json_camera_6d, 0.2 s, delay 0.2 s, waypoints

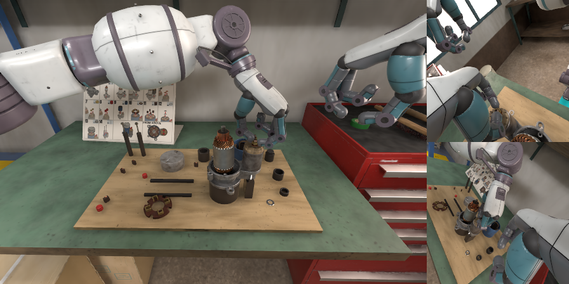R 248 -39 337, 0 85 52, -52 -44 73, 7, tips 24 39 134, 26 78 136, 9 54 93. L 104 3 461, -7 85 52, -87 -31 38, 0, tips 24 -43 133, 28 -72 135, 9 -55 80. Base. Camera 437, 0 -86 -52
{"right": {"position": [0.248, -0.039, 0.337], "rotation": [-0.856, 0.267, -0.443, -0.517, -0.445, 0.731], "gripper": 0.007, "thumb": [0.024, 0.039, 0.134], "index": [0.026, 0.078, 0.136], "middle": [0.009, 0.054, 0.093]}, "left": {"position": [0.104, 0.003, 0.461], "rotation": [-0.479, 0.425, -0.768, -0.875, -0.305, 0.376], "gripper": 0.000, "thumb": [0.024, -0.043, 0.133], "index": [0.028, -0.072, 0.135], "middle": [0.009, -0.055, 0.080]}, "base": [0.000, 0.000, 0.000]}

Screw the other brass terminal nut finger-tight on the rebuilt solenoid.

{"right": {"position": [0.246, -0.040, 0.336], "rotation": [-0.853, 0.272, -0.445, -0.521, -0.442, 0.730], "gripper": 0.007, "thumb": [0.024, 0.039, 0.134], "index": [0.026, 0.078, 0.136], "middle": [0.009, 0.054, 0.093]}, "left": {"position": [0.101, 0.002, 0.461], "rotation": [-0.124, 0.506, -0.854, -0.990, -0.128, 0.068], "gripper": 0.002, "thumb": [0.025, -0.041, 0.133], "index": [0.028, -0.074, 0.135], "middle": [0.009, -0.054, 0.080]}, "base": [0.000, 0.000, 0.000]}
